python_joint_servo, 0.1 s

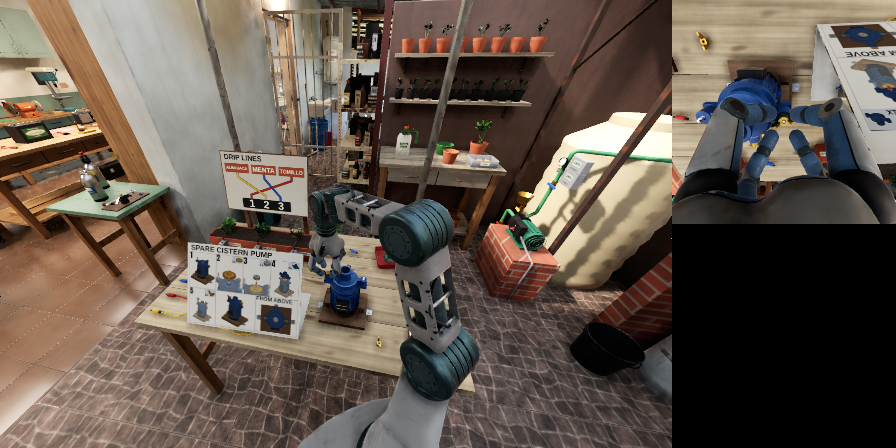R joints 53 -70 18 93 1 69 1, 539 -18 212, 0 0 -100, 96 26 0, 31, tips 0 -26 157, 24 0 156, 0 24 156, -24 0 156. Torso joints 574. Base. Camera 23 134 783, 77 -27 -58, -33 -94 0
arm.servo_j([0.922, -1.221, 0.315, 1.626, 0.011, 1.200, 0.023])
arm.gripper.move(0.031)
arm.move_thumb(0.000, -0.026, 0.157)
arm.move_index(0.024, 0.000, 0.156)
arm.move_middle(0.000, 0.024, 0.156)
arm.move_ring(-0.024, 0.000, 0.156)
torso.move(0.574)
base.move(0.000, 0.000, 0.000)

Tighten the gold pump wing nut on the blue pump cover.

arm.servo_j([0.927, -1.225, 0.323, 1.643, 0.008, 1.172, 0.028])
arm.move_thumb(0.000, -0.027, 0.158)
arm.move_index(0.027, 0.000, 0.158)
arm.move_middle(0.000, 0.028, 0.158)
arm.move_ring(-0.028, 0.000, 0.158)
